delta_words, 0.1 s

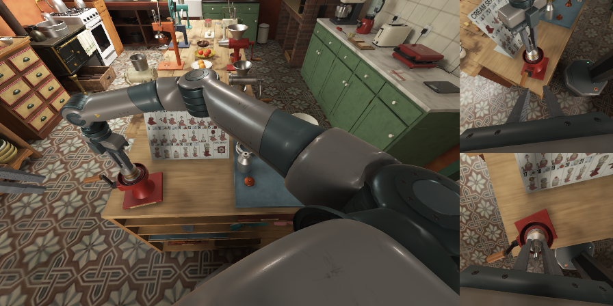R -404 556 392, 0 100 0, 95 0 -32, 27. L -578 470 262, 40 86 30, 60 0 -80, 36. Base. Head -32 50. Camera 1602, 0 77 63, 100 0 0

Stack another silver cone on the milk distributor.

R down 2 tipaway 0 open 15 L right 0 B500500500 E500500
